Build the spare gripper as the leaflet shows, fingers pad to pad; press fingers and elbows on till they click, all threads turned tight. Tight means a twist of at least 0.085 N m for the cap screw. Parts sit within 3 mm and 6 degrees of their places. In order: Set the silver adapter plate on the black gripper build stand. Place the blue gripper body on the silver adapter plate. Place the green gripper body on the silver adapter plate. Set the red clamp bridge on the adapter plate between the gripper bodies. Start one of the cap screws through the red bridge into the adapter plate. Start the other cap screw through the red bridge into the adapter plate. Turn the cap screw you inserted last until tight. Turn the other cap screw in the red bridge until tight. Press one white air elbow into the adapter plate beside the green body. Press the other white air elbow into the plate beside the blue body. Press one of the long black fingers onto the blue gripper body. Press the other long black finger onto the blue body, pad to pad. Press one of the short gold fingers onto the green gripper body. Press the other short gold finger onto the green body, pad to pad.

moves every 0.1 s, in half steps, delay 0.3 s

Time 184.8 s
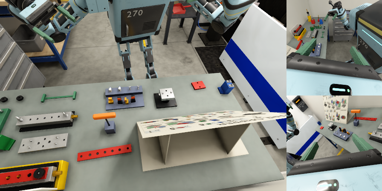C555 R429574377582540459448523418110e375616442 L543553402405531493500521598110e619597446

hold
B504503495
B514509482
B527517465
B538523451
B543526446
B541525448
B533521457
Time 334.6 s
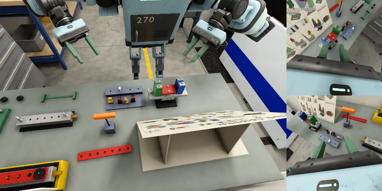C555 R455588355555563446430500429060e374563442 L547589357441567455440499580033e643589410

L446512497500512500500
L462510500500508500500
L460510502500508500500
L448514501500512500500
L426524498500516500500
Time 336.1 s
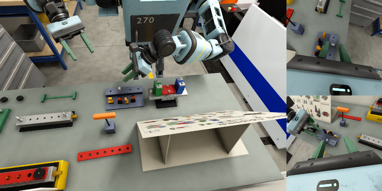C555 R451586355552564443426500433060e374563446 L483613352428569490485500599033e592597386

hold
hold
hold
hold
L494514500
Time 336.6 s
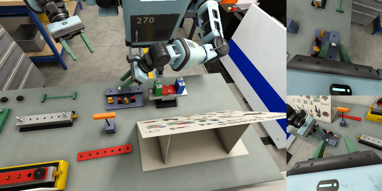C555 R451586355552563443426500432060e374563446 L481621352428569491487500599033e590601387

L486530501499502499500
L483538501
L484536499
L487530499
L492522500
hold
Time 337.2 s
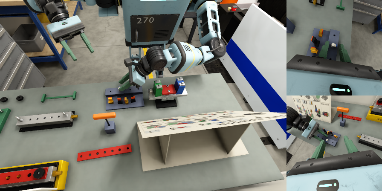C555 R451586355552564443426500432060e374563446 L479628352429569491488500599033e588603388

hold
hold
L501500499500500500467
hold
hold
hold
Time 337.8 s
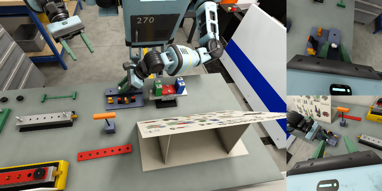C555 R451586355552564443426500432060e374563446 L477631352428569491488500599033e586605389

hold
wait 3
L499488499
L500474500
L506458500
L514450499
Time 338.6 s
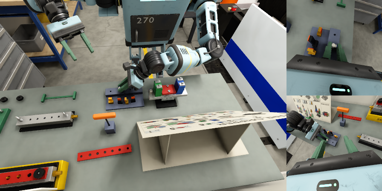C555 R451586355552564443426500432060e374563446 L477631352428569491488500599017e586605389

L532436497
L548426498501498501500
L561418496
L565420497
L572428495
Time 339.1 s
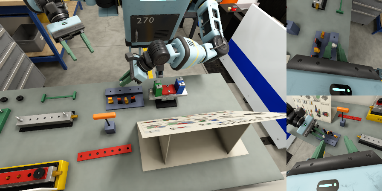C555 R451586355552563443426500432060e374563446 L482617351428569490487501599017e589600387

L578436495
L582448496
L579458496
L565472497500498500500
L551480497
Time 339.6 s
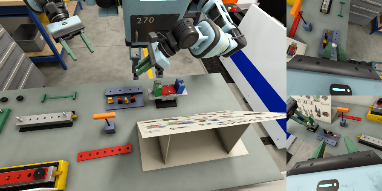C555 R451586355552563443426500432060e374563446 L502598350428569490486500599017e604591386

L538488497
L532490497
L545490498
L566488495
L586494494
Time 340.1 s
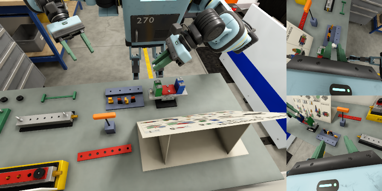C555 R451586355552563443426500432060e374563446 L517592349428569489486501599017e615588390

L597504494501498501500
L597524494
L590544496
L579562496
L565570497
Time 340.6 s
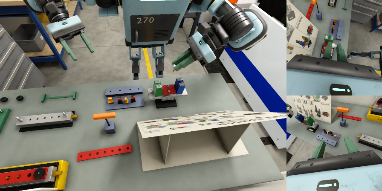C555 R451586355552563443426500432060e374563446 L538591348428569489485500599017e628589397

L541570497
L520564499499498499500
L506548500
L500530500
L500516500
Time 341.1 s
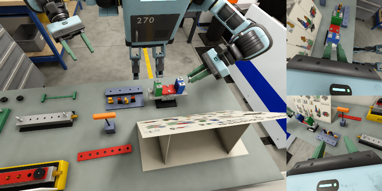C555 R451586355552564443426500432060e374563446 L554608347428569489485500599017e639596409

hold
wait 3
L497500500
L494504497501502499500
L491506498
L490506496
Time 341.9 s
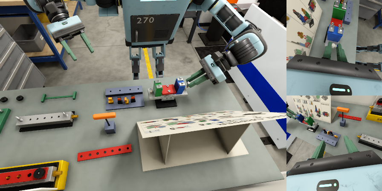C555 R451586355552564443426500432060e374563446 L555614347429569488484501599017e639599411

L490506496
L491506498
L491506498501502501500
L494508497
L496510499
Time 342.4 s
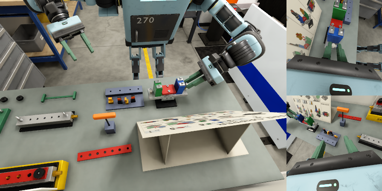C555 R451586355552564443426500432060e374563446 L553615346429570489485500599017e637600410

L500512500
L500512500
L500510500
L500510500
L500512500
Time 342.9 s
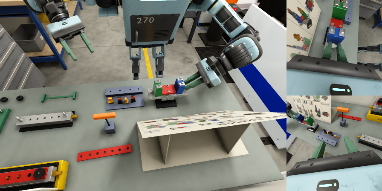C555 R451586355552564443426500432060e374563446 L551618345428569490486499599017e636601409

L500512500
L500516500
L500520500
L500500497500500500500
hold
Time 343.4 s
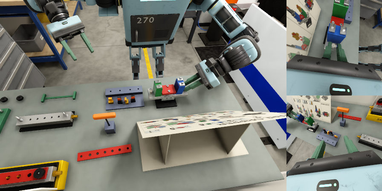C555 R451586355552563443426500432060e374563446 L551619345428569490486500599017e636602410

hold
hold
hold
L499502499
L499506499
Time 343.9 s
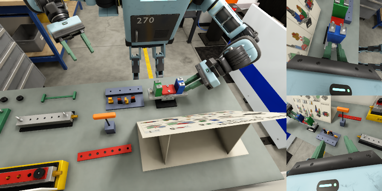C555 R451586355552564443426500432060e374563446 L551619345428568490486500599017e636602410

L499512499500498500500
L501516499
L501522499
L500526497
L499532499
L499536499
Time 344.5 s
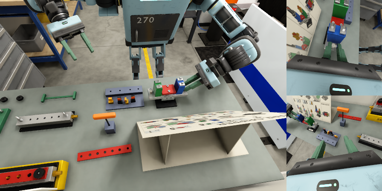C555 R451586356552563443426500432060e374563446 L551619345427567489485501599017e637603411

L500540497
L501544499
L501550499
L501554499
R501502493 L501502496501500499500
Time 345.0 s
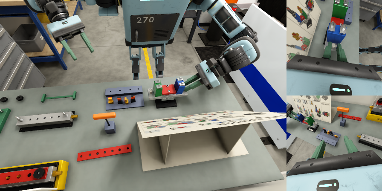C555 R451586356552563443426499432060e374563446 L551620346426566488486501599017e637603411

hold
hold
hold
hold
hold
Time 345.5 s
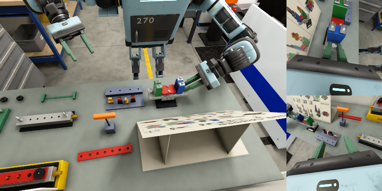C555 R451587355552564443426500432060e374563446 L551620345425565489486500599017e637604412

L501500496
R500502500 L501498496
hold
hold
L500500500500500500500
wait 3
L500500500500500500514
hold
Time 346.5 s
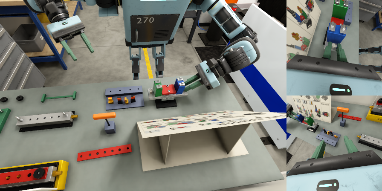C555 R451586355552563443426500432060e374563446 L551620345425565489486500599017e637604412

hold
hold
R501502499500500500468 L501500499
R509508487501504501500 L510486498
R520518472503510503500 L521466500499498499529
R535528459506514505500 L537458509499490499500
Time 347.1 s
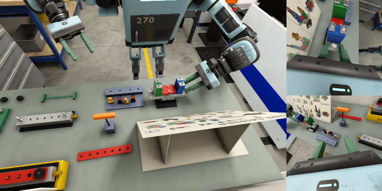C555 R451587355552563443426500432060e374563446 L551620345425565489486500599031e637604412

R548536449507518507500 L551460522499482501500
R550538454506518505500 L565460532500472503500
R545534462506516505500 L576460542500466503500
R534526477506512503500 L582460547501462501500
R525520487503510503500 L582462547501460501500
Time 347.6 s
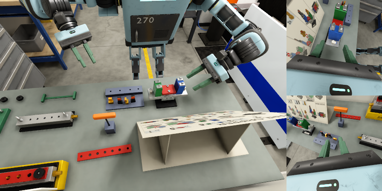C555 R457592347544567441420500440028e376566430 L559612347426565483478502598060e643600416

R525518490503510503500 L583460545499460501500
R533522490503510503500 L584460547499460501500
R542530489506512503500 L586460545501460501500
R548534492507514504500 L586460545501462501500
R542530495506512503500e541516443 L584462544499462501500
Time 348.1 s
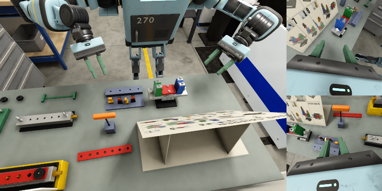C555 R467599340535571439414500450028e381572412 L580601359436565458445501584060e660588441

R532522497503510503500e530508457 L581464544499464501500
R527520500503508503500 L570468539500468500500
R530522503504508501500 L558474531500474500500
R541530505506514503500 L541482521500482500500e480458552
R554540511509518502500 L528488514500488500500
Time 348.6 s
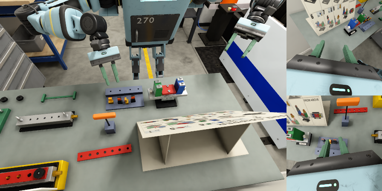C555 R478607338527575439409500459028e391577398 L603591371455564438419500559060e665559473

R556542516510518504500 L516496506500494500500
R548536519507516504500 L506500503
R535526515506514503500 L500500500
R523518510504510501500
R510510507
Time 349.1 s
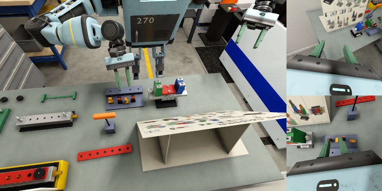C555 R489615340517579442404500472028e404583385 L613587376465564431411500546060e660548486

hold
hold
hold
hold
R501518490
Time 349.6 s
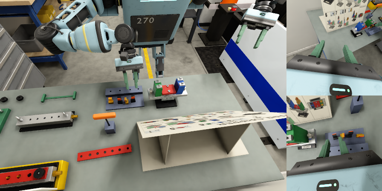C555 R495620343512581443402500479028e412586380 L613587377465564432411500546060e660548486

R502538480
R503546476501502499500
R505544477
R505536483e504510501
R504526487
hold
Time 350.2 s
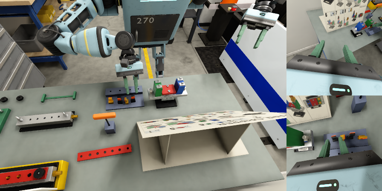C555 R495626339512582443402500479028e412589380 L613587376465564432411500546060e660548486

R499504499
R500500500
R500500500500500500472
hold
hold
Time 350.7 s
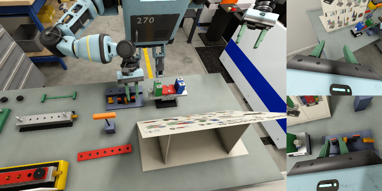C555 R496632337512582443402501480028e413591380 L613587376465564432411500546060e660547486

hold
hold
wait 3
R503480503
R508460510
R523452529
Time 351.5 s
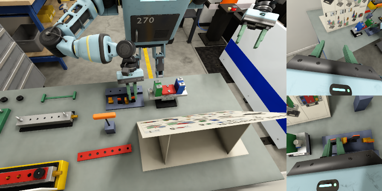C555 R496632337512582443402501480015e413591380 L613587376465564432411500546060e660547486

R541452548
R557450557500502500500
R564448555e574482459
R565450545500502500500e579468461
R562452532e575450465
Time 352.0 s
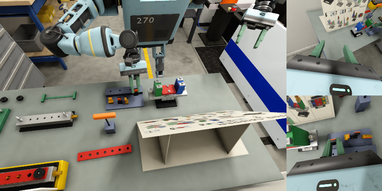C555 R500622342512581443402501480015e417588377 L613587376465564432411500546060e660547486

R552462520500502500500e560442473
R537472512e543444482
R529478507e532450489
R527478506e529454491
R541470508e543450491
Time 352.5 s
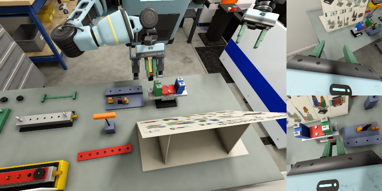C555 R517610353511581443402500481015e436578367 L613587376465564432411500546060e660547486

R558458507500502500500e559438491
R572448498e572444495
R577444489500502500500e574440502
R568452481e561440507
R557462473499502499500e547458508
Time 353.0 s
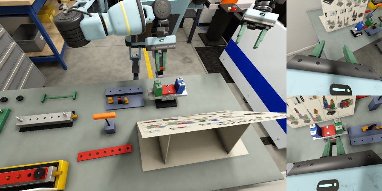C555 R527602355510582443402500482015e448564364 L612587376465564432411500546060e660548486

R541482475e536482505
R529496483e523500502
R514512491e511508499
R504518498
R500514500
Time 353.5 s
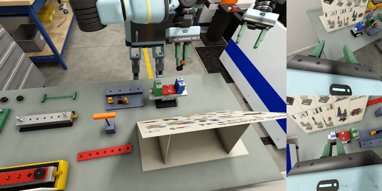C555 R544591350509582443401500484015e464552366 L613587377465564432411500546060e660547486

hold
hold
hold
hold
R500502500
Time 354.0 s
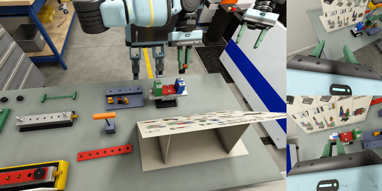C555 R546594349510581443401500484015e465554365 L613587376465564432411500546060e660547486

R498504496
R500508492
R500508492
R500508492
R500506492
R500508492
R500510494
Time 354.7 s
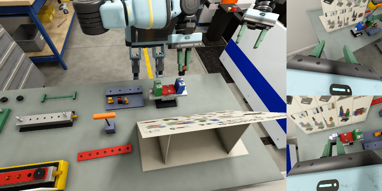C555 R546596347510582443401500484015e465555365 L613587376465564432411500546060e660547486

R498510496
R500510497
R500510500
R500512500
R500512500
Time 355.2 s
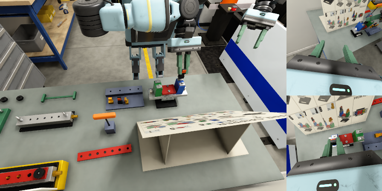C555 R546598346510581443401500484015e464556365 L613587376465564432411500546060e660547486

R500512500
R500516500
R500520500
R501500499500500500500
hold
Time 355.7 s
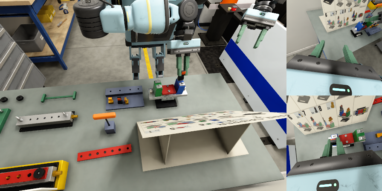C555 R546600346510581442401501484015e464558365 L613587377465564432411500546060e660547486

R500498500500500500500
hold
hold
R500498500500500500513
hold
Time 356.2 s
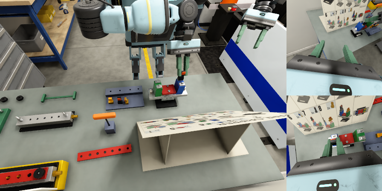C555 R546600345510581442401501484015e464558365 L613587377465564432411500546060e660548486

R500500500
hold
R499494504
R498476511500498500500
R491466513501488501496
R482472505504472501500
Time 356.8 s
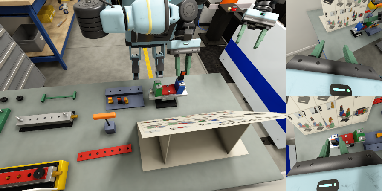C555 R546600345510581442401501484028e464558365 L613587377465564432411500546060e660547486

R470486497507454501500
R460496491507438501500
R454502488507426504500
R453504487506424505500
R453508487506424505500
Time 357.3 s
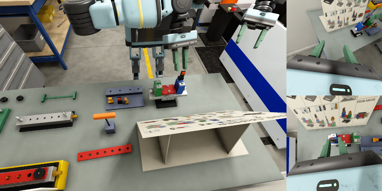C555 R542594347520582447406500465024e455556365 L613587377465564432411500546060e660547486

R451512488505424507500
R448516488505424507500
R450516490503426508500
R453516490502432507500
R460514493500444506500
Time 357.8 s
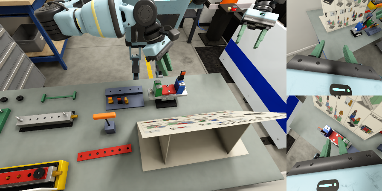C555 R529595344544586475450500413024e430563369 L613587377465564432411500546060e660547486

R467510495500456506500
R477508495499468504500
R483508495500474503500
R477510495500470503500
R469512493499458504500
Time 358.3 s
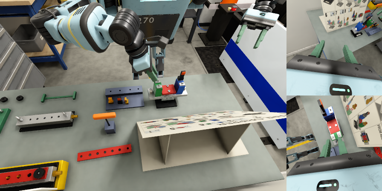C555 R517599342546589503505501400024e424568371 L613587376465564432411500546060e660547486

R456516489497442506500e508500497
R444522487496430507500e508498497
R437524486496424507500
R436528485496422507500
R437530483493420505500
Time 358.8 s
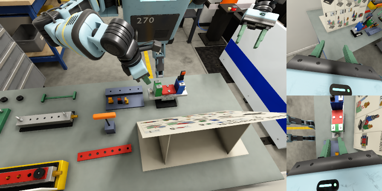C555 R510602340539591517540500408024e425570370 L613587377465564432411500546060e660547486

R438534482493420505500e511498497
R440536480493424505500e507486498
R444534482493432502500e500484500
R454530485494444500500e496484502
R465522488494456500500e496488502
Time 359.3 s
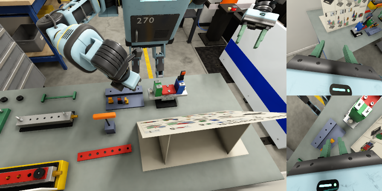C555 R493610336515593532591500458024e428571369 L613587376465564432411500546060e660547486

R475514491497470500500e497494500
R486510495497482500500
hold
R499500499500498500500
hold
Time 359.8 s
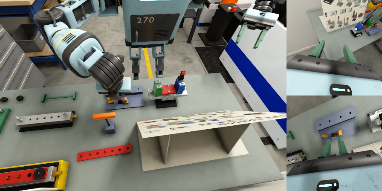C555 R482617332499595531600500504024e427567369 L613587377465564432411500546060e660547486

R500500500500500500500
hold
hold
hold
R502520507
R502540513
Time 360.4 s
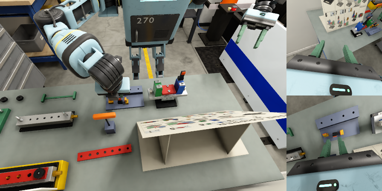C555 R481617331498595530600500508024e427567369 L613587376465564432411500546060e660547486

R501548514500502500500
R501546514
R501538511
R500526508
R500512503
